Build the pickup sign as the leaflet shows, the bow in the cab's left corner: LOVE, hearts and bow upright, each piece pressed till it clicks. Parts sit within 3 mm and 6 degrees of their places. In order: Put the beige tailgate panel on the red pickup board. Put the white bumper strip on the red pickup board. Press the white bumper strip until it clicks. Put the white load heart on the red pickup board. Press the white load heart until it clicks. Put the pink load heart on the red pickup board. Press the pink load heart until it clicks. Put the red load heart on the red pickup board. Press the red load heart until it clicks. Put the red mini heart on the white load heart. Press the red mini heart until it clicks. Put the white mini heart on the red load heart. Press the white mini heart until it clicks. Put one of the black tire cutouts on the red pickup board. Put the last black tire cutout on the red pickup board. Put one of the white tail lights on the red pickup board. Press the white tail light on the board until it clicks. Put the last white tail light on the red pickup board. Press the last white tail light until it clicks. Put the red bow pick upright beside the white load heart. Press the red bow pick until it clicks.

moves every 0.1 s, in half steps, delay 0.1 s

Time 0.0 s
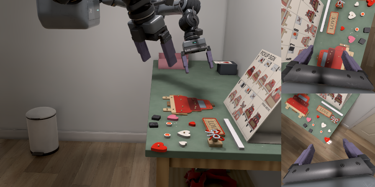C517 R512538448534590528565499424094e417461411 L562566545519590460402521499094e521506640

hold
B500500496
B499500486
B498499472
B497498458
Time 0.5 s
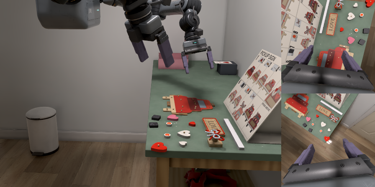C517 R509538446535590527563499423094e414461411 L562566541518590460402521502094e523506638

B496498447
B495498438
B494498432
B494498429
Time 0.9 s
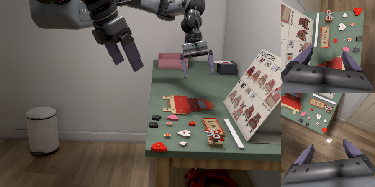C517 R487538433539590520549499413094e390461414 L556566518511590457404520519094e533506622

B494498428
B495498430
B495498435
B496498443
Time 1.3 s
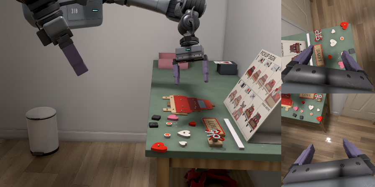C517 R457538423542590512529499404094e358461426 L543566491501590456410520539094e543506597

B496498454
B497499465
B498500479
B500500492
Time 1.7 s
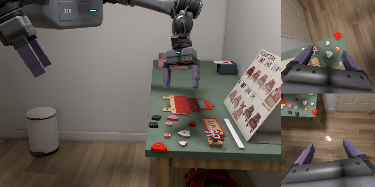C517 R438538420543590506516499401094e338461437 L532566476495590456416520551094e547506579

hold
hold
hold
hold
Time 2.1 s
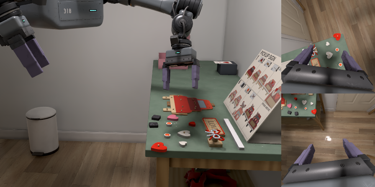C517 R437538420543590506516499401094e337461438 L532566475495590456416521551094e547506578

hold
R500498500 L500498500
R500488500e500488500 L500488500e500488500
R500472500e500472500 L500472500e500472500
R500458498e500460500 L500458498e500460500
R500454500e500458500 L500454500e500456500
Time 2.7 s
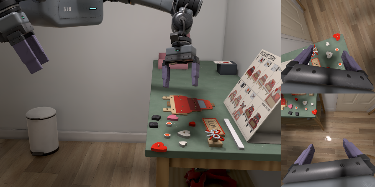C517 R437534420543590506516499401094e337458438 L532563475495590456417521551094e547503578

R500458500e500458500 L500458500e500456500
R500470500e500462498 L500470500e500466500
R500486500 L500486500
hold
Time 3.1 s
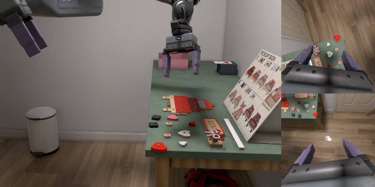C517 R437526419543590506516499401094e337449438 L532554475495590456417521551094e547494578

hold
hold
hold
L513518509498494504500
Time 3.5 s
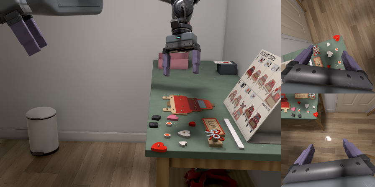C517 R437525420543590506516499401094e337449438 L532554475495590456417521551094e547493578

L529538516496488506493
L540558525493484510500
L548570528491482511488
L554576532491478513500
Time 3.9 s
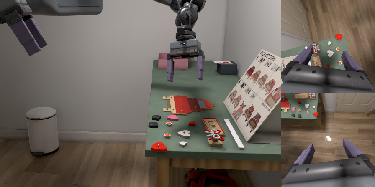C517 R437525420543590506516499401094e337449438 L536559477495589454413519545094e547498584

L556576532489478513496
L556576532489478511500
L556578534489478511495
L556576532489478513500
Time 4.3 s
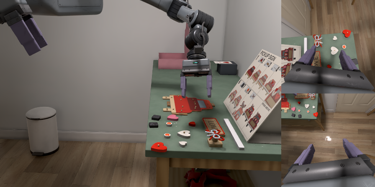C517 R437525420543590506516499401094e337449438 L549578485495584446405512527078e544506596

L556576532491478513496
L556574530491480511500
L554570530491480509500
L544556527493486508500
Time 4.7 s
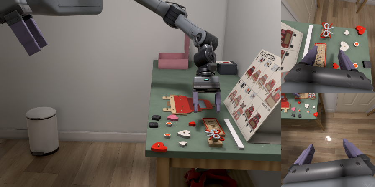C517 R437525420543590506516499401094e337449438 L562595492496579439401503511069e540513601

L531538518496492504500
L515518509
L504506504498498500500
hold
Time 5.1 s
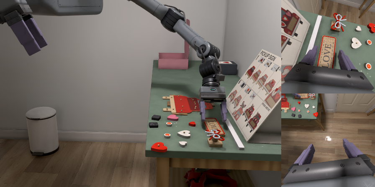C517 R437525420543590506516499401094e337449438 L569604497498577436400500504069e538517600

hold
hold
hold
L500512498
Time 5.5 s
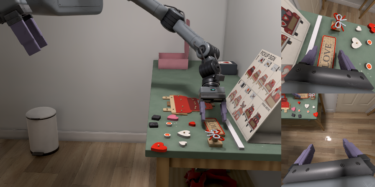C517 R437525420543590506516499401094e337449438 L569604497498577436400500503069e538517601

L500522498
L498524498
L500520500
L500512500
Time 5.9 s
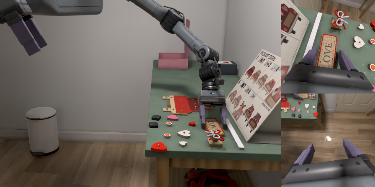C517 R437525420543590506516499401094e337449438 L569609497498577436400500503069e537518599

L500504500
hold
L500500500502500500477
hold
hold
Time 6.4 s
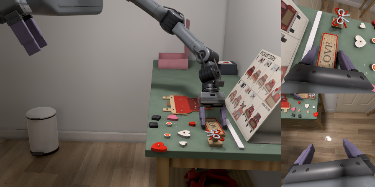C517 R437525420543590506516499401094e337449438 L569610497498577436400500503069e537519598

hold
hold
hold
hold
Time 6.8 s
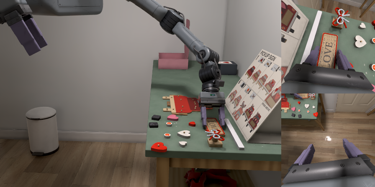C517 R437525420543590506516499401094e337449438 L569610497498577436400500503057e537519598

hold
L500486500
L500472502
L497460514
L492456529
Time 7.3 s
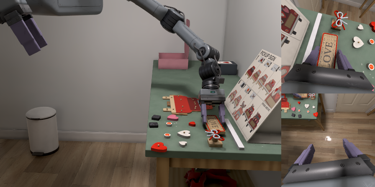C517 R437525419543590506516499401094e337449438 L568606497498577437400500503057e538518599

L486466557
L476482580
L473492592498502500500
L473496592
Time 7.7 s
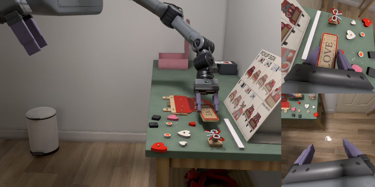C517 R437525420543590506516499401094e337449438 L564599511498577437400500503057e538513615

L473500592500502502500
L473502592
L473500590500502500500
L473500592500504500500
